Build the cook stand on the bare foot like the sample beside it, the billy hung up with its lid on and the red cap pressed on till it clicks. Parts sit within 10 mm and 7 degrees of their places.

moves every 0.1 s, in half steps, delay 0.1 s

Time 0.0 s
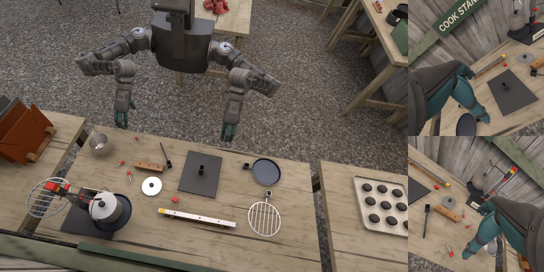C557 R424699400500600500481500402096t515488623i521606624m504606625r487607622e361687474 L535684378500600500520500598096t515512623i521394624m504394625r487393622e597688449

hold
B500501503
B500503511
B500505521
B500508532
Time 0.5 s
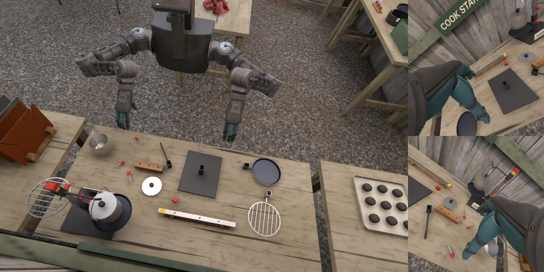C557 R429699398500600500484500401096t515488623i521606624m504606625r487607622e364687470 L540684380500600500516500599096t515512623i521394624m504394625r487393622e601688453

B500512542
B501514551
B501516559
B502518566
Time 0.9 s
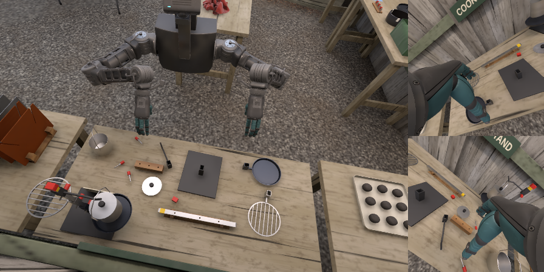C557 R455699390500600500499500400096t515488623i521606624m504606625r487607622e380687452 L568683389500600500502500600096t515512623i521394624m504394625r487393622e617688470

B504520571
B505522576
B506522579
B507522580
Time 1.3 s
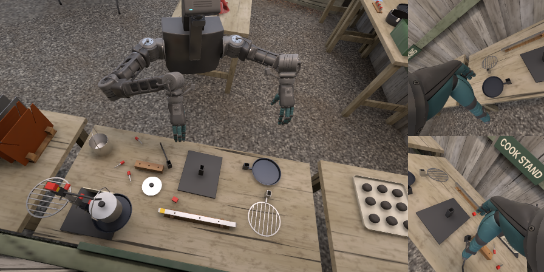C557 R496699384500600500521500402096t515488623i521606624m504606625r487607622e410687427 L607683409500600500479500598096t515512623i521394624m504394625r487393622e636688499

B508521579
B510520577
B511518574
B511517570
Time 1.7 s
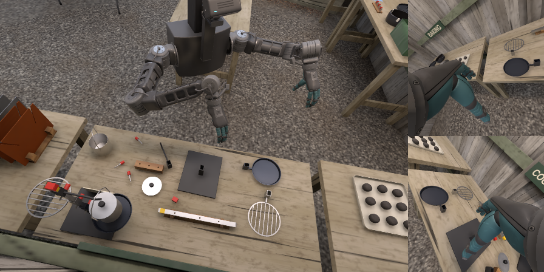C557 R539699386500600500543500410096t515488623i521606624m504606625r487607622e445687408 L641683436500600500457500590096t515512623i521394624m504394625r487393622e648688530

B510515564
B510512556
B509510548
B507508539
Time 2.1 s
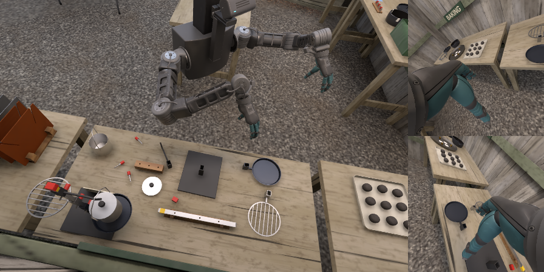C557 R570699393500600500559500419096t515488623i521606624m504606625r487607622e473687398 L661683459500600500442500581096t515512623i521394624m504394625r487393622e652688554

B505505529
B503503519
hold
hold
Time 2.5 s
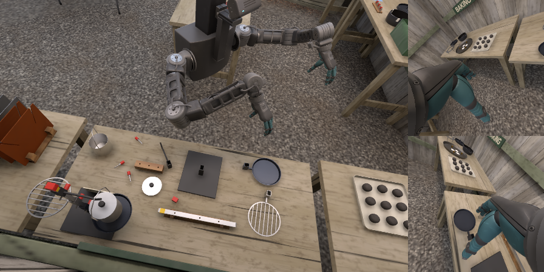C557 R580699397500600500564500423096t515488623i521606624m504606625r487607622e483687395 L667683469500600500437500577096t515512623i521394624m504394625r487393622e652688562

hold
hold
hold
R485506479500506500500t500504501i500496501m500495500r500495500
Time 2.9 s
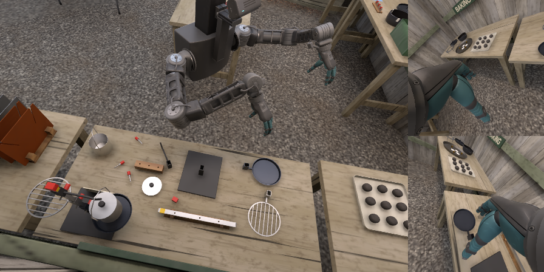C557 R580699396500600500563500423096t515488623i521606624m504606625r487607622e483687395 L667684468500600500437500578096t515512623i521394624m504394625r487393622e652688562

R465514453500512500500t500512501i500488501m500488500r500488500
R450522432500516500500i500486501m500488500r500488500
R442526423500520500500t500512500i500489500m500488500r500488500
R438526416500522500500t500512500i500489500m500488500r500488500
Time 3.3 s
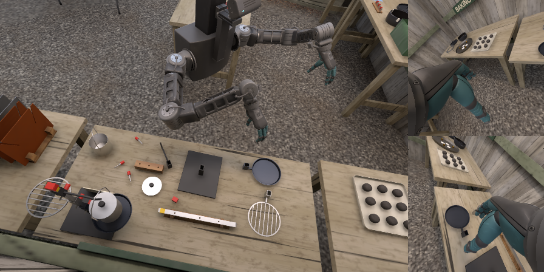C557 R570703383500600500554500416076t515501624i521591626m504592625r488592622e473690395 L667684468500600500437500578096t515512623i521394624m504394625r487393622e652688562

R438526416500522500500t500513500i500489500m500488500r500488500
R440526415500522500500t500513500i500489500m500488500r500488500e448502506
R437526414500522500500t500504500i500499500m500499500r500495500e449500508
R437526414498522501500t501515498i500492499m500496499r500495500e456502508
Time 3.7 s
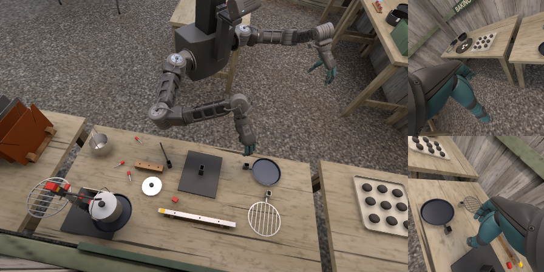C557 R557709365501600500539500408049t515515624i521579626m504579625r488578622e461691396 L667684468500600500437500578096t515512623i521394624m504394625r487393622e652688562

R438528416498522501500t500503500i500496500m500496500
R439528418500520500500t500505499i500495499m500496499r500498500
R438526416500520500500t501517496i500489498m500492499
R439526413500522500500t500497500i500501500m500499500
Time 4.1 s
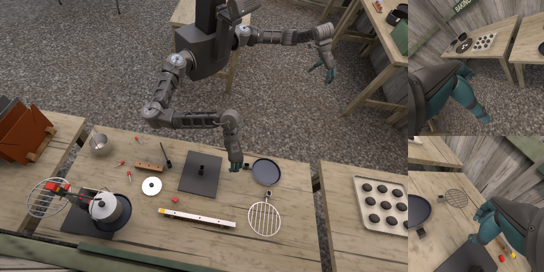C557 R543714346500600500524500403031t516526623i521571624m504574624r488576622e454692398 L667684468500600500437500578096t515512623i521394624m504394625r487393622e652688562

R440526415500522500500m500501501
R438526416498522501500
R438528416498522501500e492498502
R438528416498522501500
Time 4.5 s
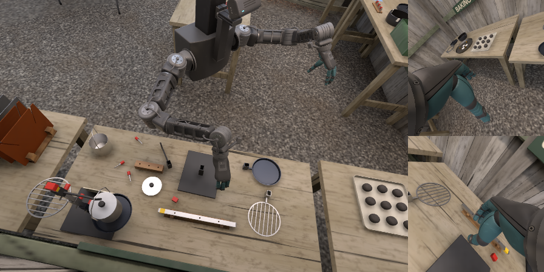C557 R530721328500600501508501400041t515519624i521575625m504575625r488576622e452693399 L667684468500600500437500578096t515512623i521394624m504394625r487393622e652688562

R438524416498522501500
R439526418500522500500
R440530419500520500500
R446544425498518501500
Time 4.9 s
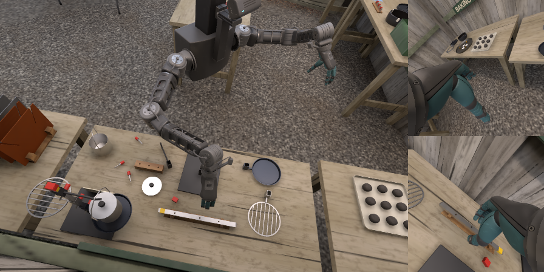C557 R516726310500600501492501400042t515518624i521575625m504575625r488576622e455694398 L667684468500600500437500578096t515512623i521394624m504394625r487393622e652688562

R456558438498516501500
R472568461497510499500
R486572480497506499500
R496564493e504512500
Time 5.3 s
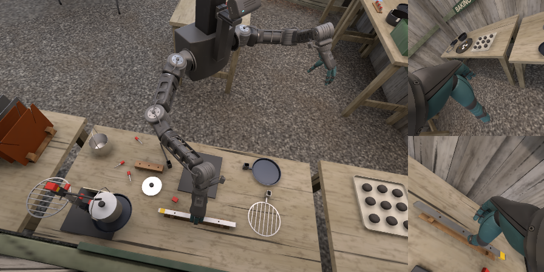C557 R509740300500600500483500401042t515518624i521575625m504575625r488576622e459698397 L667684468500600500437500578096t515512623i521394624m504394625r487393622e652688562

R499548498e499510503
R499524498e498506501
hold
hold
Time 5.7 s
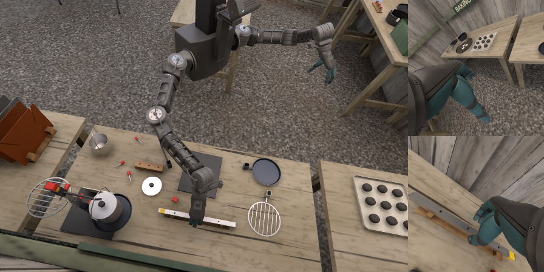C557 R509747300500600500483500401042t515518624i521575625m504575625r488576622e459699398 L667684468500600500437500578096t515512623i521394624m504394625r487393622e652688562

hold
R497512499
R496526498
R496532498
R497532499499500498500
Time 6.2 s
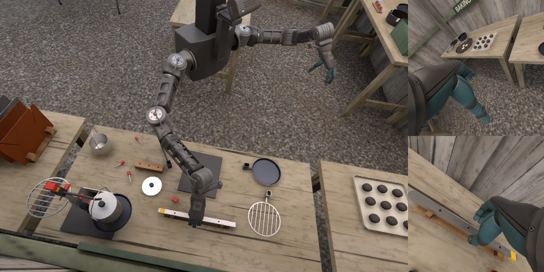C557 R508750299500600500483500401042t515518624i521575625m504575625r488576622e459701398 L667684468500600500437500578096t515512623i521394624m504394625r487393622e652688562

R500528500
R498522501
R500514500
hold
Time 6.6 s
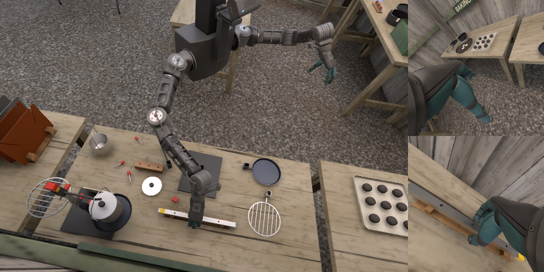C557 R508756299501600499483499401042t515518624i521575625m504575625r488576622e459703398 L667684468500600500437500578096t515512623i521394624m504394625r487393622e652688561

hold
hold
Rt500504500i500496500m500495500r500495500
hold
Rt500504501i500495500m500495500r500495500
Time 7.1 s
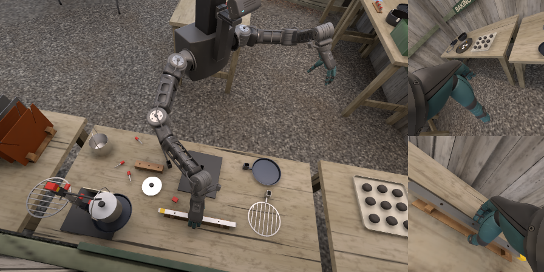C557 R508756299501600499483499401036t515521624i521572625m504571625r488572622e459703398 L667684468500600500437500578096t515512623i521394624m504394625r487393622e652688562

Rt500503500i500496500m500495500r500495500
Rt500504500i500496500m500495500r500495500
Rt500504500i500496500m500495500r500495500
Rt500504500i500496500m500495500r500495500
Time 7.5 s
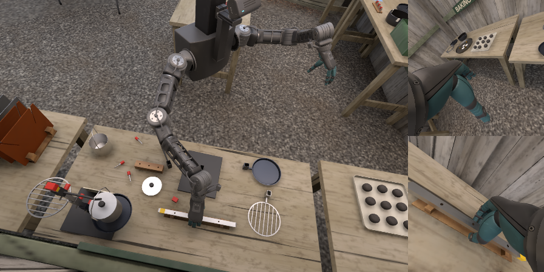C557 R508756299501600499483499401026t516526624i521567625m504566626r488566622e459703398 L667684468500600500437500578096t515512623i521394624m504394625r487393622e652688562

Rt499504500i500496500m500499500r500495500
Rt499504500i500495500r500494500
Rt500504500i500495500r500497500
Rt500501500i500495500m500501500r500500499
